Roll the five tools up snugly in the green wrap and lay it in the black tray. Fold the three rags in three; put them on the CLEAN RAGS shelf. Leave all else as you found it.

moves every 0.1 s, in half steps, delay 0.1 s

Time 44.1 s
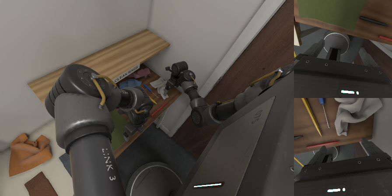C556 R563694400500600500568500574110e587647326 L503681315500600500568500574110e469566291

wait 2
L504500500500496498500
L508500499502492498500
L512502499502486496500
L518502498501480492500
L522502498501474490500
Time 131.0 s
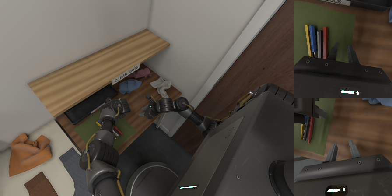C556 R512703355446582522539501592037e609669316 L471711355476593529575499566030e473633272

R465512437494508484497 L467496536515512512500
R465512437494508484500 L467496536515512512500
R465514437494508484500 L467498536513512511500
R466522443495506488500 L465498536513510511500
R466532447495504490500 L469504535513510511500
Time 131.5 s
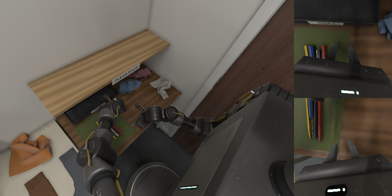C556 R503706340459589521545500589034e601670318 L463710364471586542582500557033e471631273

R472538459 L479512526511508507500
R479538470 L489518515506506503500
R486532481500500500500 L494520505
R491522487 L498514502
R493510495 L500508500
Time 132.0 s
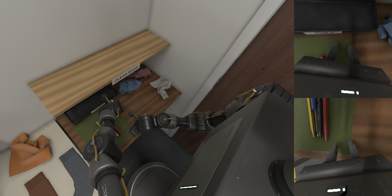C556 R497715332463591520546499589034e595668327 L459714369470582549585500553033e475630276

hold
R500500498
hold
hold
hold
R500502500 L500504500
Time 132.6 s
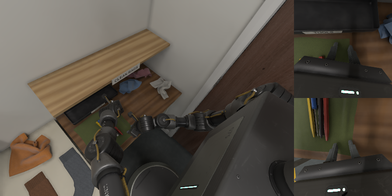C556 R497716331463591520546499589034e594668327 L459715369470582549585500553033e476630276

R500506500 L500506498
R502508502 L500508498
R502508502 L500508500
R502506502 L500506500
R500504500 L500504500
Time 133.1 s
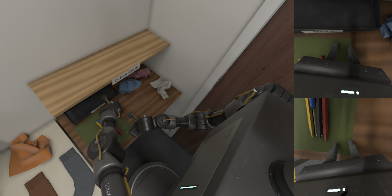C556 R497717332463591520546500589034e595667328 L459717369470582549585500553033e479630277

R500502500
R500502500 L500502500
hold
hold
hold
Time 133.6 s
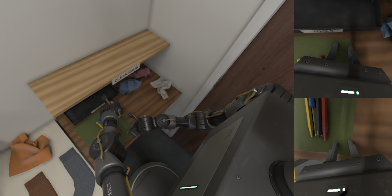C556 R497718332462590520546500589034e595667328 L459717369470582549585500553033e479630278

L500502500
R500504500 L500504500
R500506500 L500506500
L500506500
R500506500500500500494 L498506500500500500496
R498506498 L496506498
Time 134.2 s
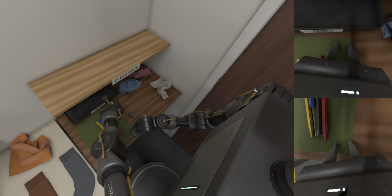C556 R497718332462590520546499589034e595667329 L459717369470582549585500553033e481630278

R498506496498500498490 L496506496500500500490
R497506494 L493506495
R495506492500500500493 L493506495498500500494
R495506494500500500500 L491506495
R497506494500500500494 L491506495498500500494
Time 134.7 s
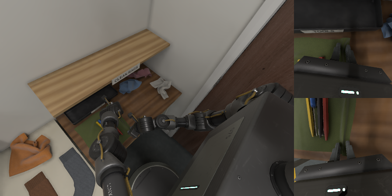C556 R496718330462590521547499588017e594667329 L458717368470582549585500553018e479631278

R497506494 L491506495
R497506494500500498496 L489506493500498500496
R497506492 L489506493
R497506492498498498495 L489506493
R497506492 L489506495
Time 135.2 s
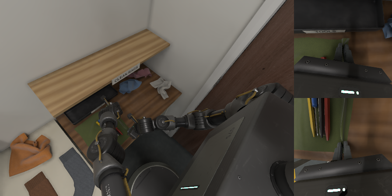C556 R496718330462590521547499588007e593667329 L457717368470582549585500553008e478631276

R499506492 L491506495
hold
hold
hold
R502508498
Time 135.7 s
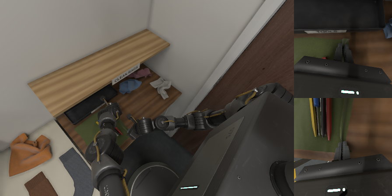C556 R495718329462590520547500589002e593667329 L456717367470582549585500553008e477631276

hold
hold
R502506498
hold
hold
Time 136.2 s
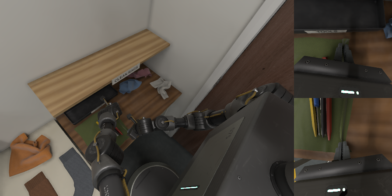C556 R495718329462590520546500589002e593667329 L456717367469582549585500553008e477631276

hold
hold
R500506498 L496504496498500500500
R498506500 L496502496
L496502496
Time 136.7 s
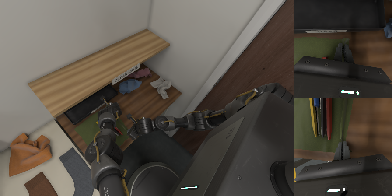C556 R495718329462590520546500589002e592667328 L456717367470582549585500553008e476631275

hold
R502506498500502498500
hold
hold
hold
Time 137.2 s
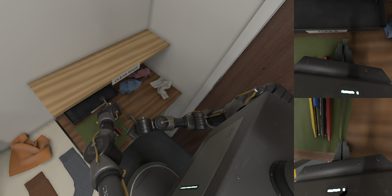C556 R495718329463591520547500588002e592667328 L456717367470582548585500553008e476632275

hold
L498502500500500500506
hold
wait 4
L500502500498500500493
L500502500498500500493
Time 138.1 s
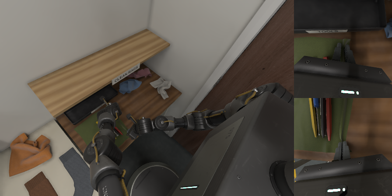C556 R495718329463591520547500588002e592667328 L456717367470582548585500553014e476632275

L498502500500500500493
L498502500
hold
hold
hold
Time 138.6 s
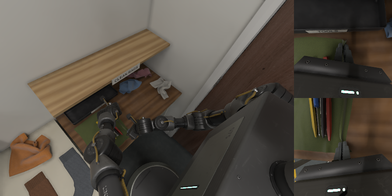C556 R495718329463591520547500588002e592667328 L456717367470582548585500553007e476631275

hold
hold
hold
hold
hold
hold
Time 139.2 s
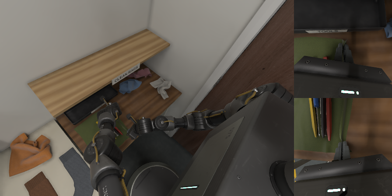C556 R495718329463591520547500588002e592667328 L456717367470582548585500553007e476631275

hold
hold
hold
hold
hold
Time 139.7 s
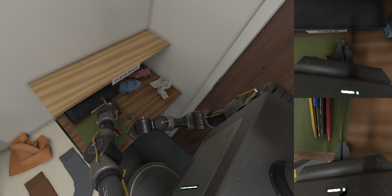C556 R495718329463591520547500588002e592667328 L456717367470582548585500553007e476631275

hold
hold
hold
hold
hold
hold
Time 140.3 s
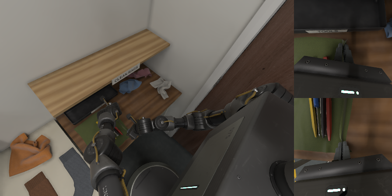C556 R495718329463591520547500588002e592667328 L456717367470582548585500553007e476631275

hold
hold
hold
hold
hold
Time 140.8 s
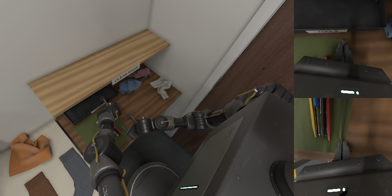C556 R495718329463591520547500588002e592667328 L456717367470582548585500553007e476631275

hold
hold
hold
hold
hold
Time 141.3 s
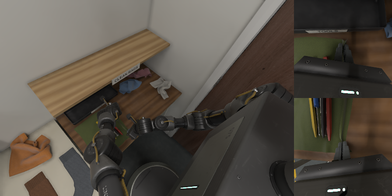C556 R495718329463591520547500588002e592667328 L456717367470582548585500553007e476631275

hold
hold
hold
hold
hold
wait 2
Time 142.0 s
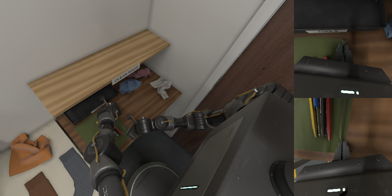C556 R495718329463591520547500588002e592667328 L456717367470582548585500553007e476631275

hold
hold
hold
hold
hold
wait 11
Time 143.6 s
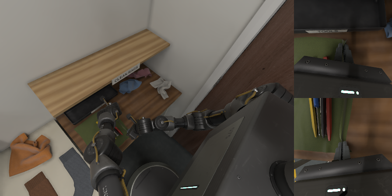C556 R495718329463591520547500588002e592667328 L456717367470582548585500553007e476631275

hold
R500500498 L498496498
R498492496 L495490494
R495484494 L493480491
R493476491 L491474487
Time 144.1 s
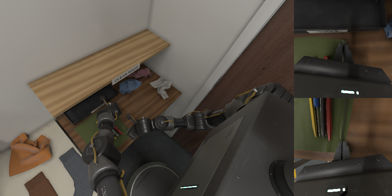C556 R495717329463591520547500588002e592667328 L456717366470582548585500553007e474632274

R491472489 L490472485
R487474487 L488474485
R484476486 L486476483
R484480484 L482478482
R482482482 L482482480
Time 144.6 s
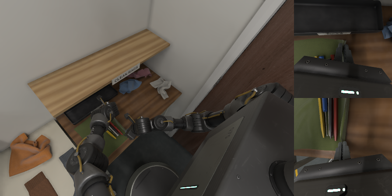C556 R492710326463591520547500588002e588668326 L453709362470582548585500553007e462632266

R482484480 L480486478
R482488480 L482490480
R484494484 L484494484
R489496487 L489496487
R493498491 L491498491
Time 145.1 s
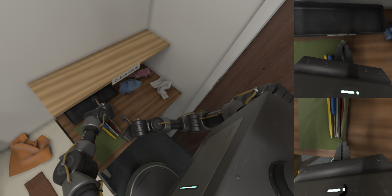C556 R488708321463591520547499588002e583667325 L449707358470582548585500553007e457632262

hold
hold
hold
R498500496 L498500496502498498500
R493500493502500498500 L493500493506498495500
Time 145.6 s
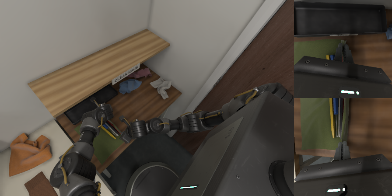C556 R487707320463591520547500588002e582667325 L447706357470582548585500553007e456632261

R489500487506502495500 L489502487509496493500e479502476
R486500485508504495500 L484502484511496491500e477504470
R484500484508504495500 L484502482511496491500
R484500484505504493500 L484504482511494489500
R484502482505504493500 L486504483511496489500
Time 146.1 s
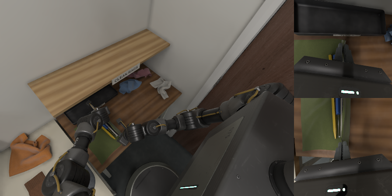C556 R484708317467591525549493587002e574664328 L444707353474580554582490556007e450634253

R484502484508504495500 L486502483511496489500
R486504483508506495500 L484504482511494489500
R486506483507506493500 L484506482511494489500
R486506483505506493500 L484508484511494489500
R486506483506506495500 L484508484511494489500
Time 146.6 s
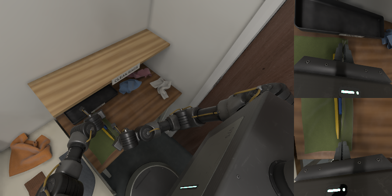C556 R480709313473591532552486584002e564661327 L440708349479577560578477558007e447637244

R489506487506504495500 L486506485509496491500
R491506489506504497500 L489504487507496493500
R493504493506504497500 L493504491505496493500
R495502494 L497504494506498495500
R498502496
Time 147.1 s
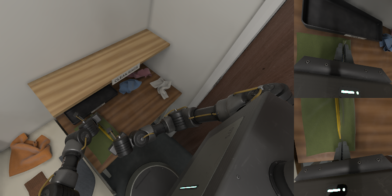C556 R477710310477590538555480581002e558659325 L438709346482575564574467559007e446639239

hold
hold
L498500500
hold
R500500498
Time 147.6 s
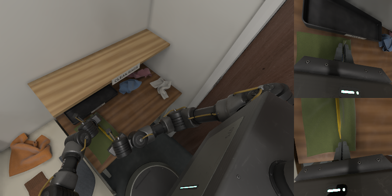C556 R477710310477590538555480581002e558659325 L437710345482574565574466559007e446639239

R498504496502502498500 L498504498502498498500
R495508494502504498500 L497508494504496496500
R493510493504504498500 L495512492503496494500
R493510493504504500500 L493512491505496491500
R493510493504504500500 L493512493505496491500
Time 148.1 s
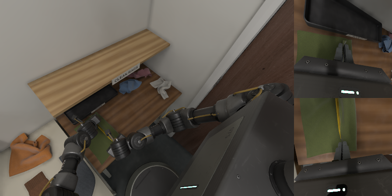C556 R476712309479590539557478579002e556658324 L437711345483573566571463560007e447640238

R495508494502504500500 L495510494503496494500
R497506494 L498504498
R500504496500502500500 L500502498502498498500
hold
R500500500
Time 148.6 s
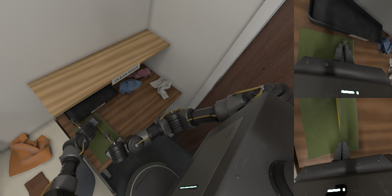C556 R475714308481589542559477577002e553658322 L435713343484572567568458560007e447641236

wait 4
L500500500
hold
hold
R500500498500500500524 L500500500500500500523
R498500496 L498500496
R493500491498500502500 L493498493
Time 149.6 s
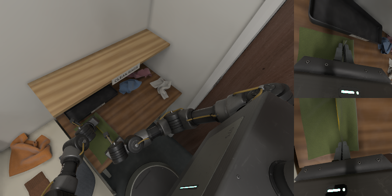C556 R475714307481589542559477577012e553657322 L435713343485572567568458560016e447642236

R489500487494500505500 L489498487
R486500485491500507500 L486498483e487492487
R484498484489500509500 L484498482e484492486
R482498482487500511500 L482496482
R482500480487500513500 L482498480
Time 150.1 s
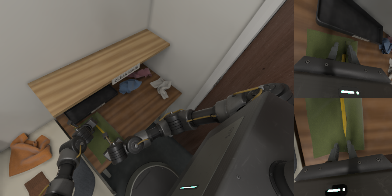C556 R472714304476590536560485579026e554658320 L432713340485572567568458560030e444640233

R482500480487500513500 L480498478
R482496480487500511500 L482498478
R484492482489500509500 L482492480
R486486483489500509500 L484488484
R489478487491500509500 L489478489
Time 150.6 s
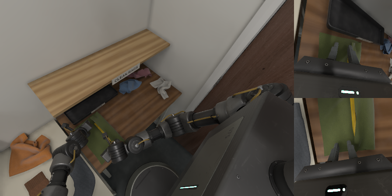C556 R467713300468591527561498579026e555660318 L428712335484572567568458561030e442640228

R493472491493500509500 L491472491
R498480496 L495478494
R500492500498500502500
hold
hold
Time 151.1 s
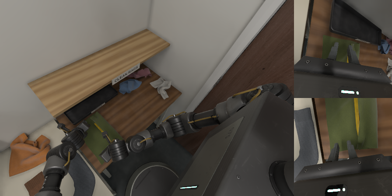C556 R466708298463590522561505579026e557660318 L426707333485572567568458560030e440638225

hold
R511492509502498502500 L508496499496500502507
R526486521502496504504 L518490496490498503519
R544480538505496508500 L530486495482498504500
R557476550507494511506 L540484496479498506525
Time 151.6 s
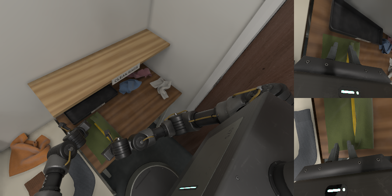C556 R469707300461589523559506580028e559661321 L428706332483575564568461563040e440638226

R562478558509494511500 L546488497477498506500e500488536
R563486562509494509500 L550494499474498505509
R561494564509496509500 L552498499474498503500
R557498566509496509504 L556502500474500503508
R557500568509496509500 L558502500474500505500
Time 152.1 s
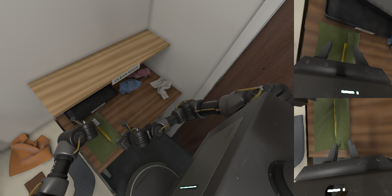C556 R484703315452583527555505583036e574659341 L440704331479585547568478570073e441636234

R557500568509496509500 L559504502472498505509
R555500569509496509500e520428600 L559506502472498503500
R555500567509496507504e506416598 L557508502474498503504
R550502559509496505500e494420581 L544518499480498502500
R543502548507498505500e488432560 L532526499486498501500
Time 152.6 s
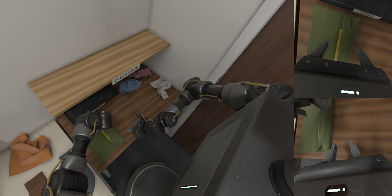C556 R499702332445577532552502585040e581643366 L454706332475593528568496573089e451636250

R532502535504498504500 L518528498492500501500
R523500524504498502500 L506522499
R513500513 L500512500
L500504500
hold
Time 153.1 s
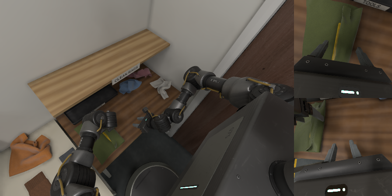C556 R505703339442575534551500586040e580632375 L457711332474594523568500574089e456637255

hold
hold
L500504500
L500510500
L500518500
L500522500
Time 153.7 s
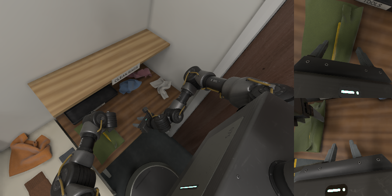C556 R505703339443575534551500586040e580632375 L457712332475594523568500574089e456637255

L500520500
L500516500
L500512500
L502510500
hold
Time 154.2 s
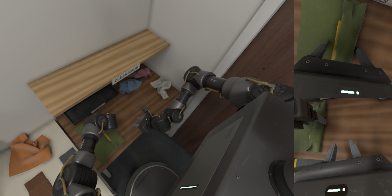C556 R505703339443575534551500586040e580632375 L457717332474594523568500574089e457638254

hold
hold
L500500500500500500495
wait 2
L500498500500500500495
hold
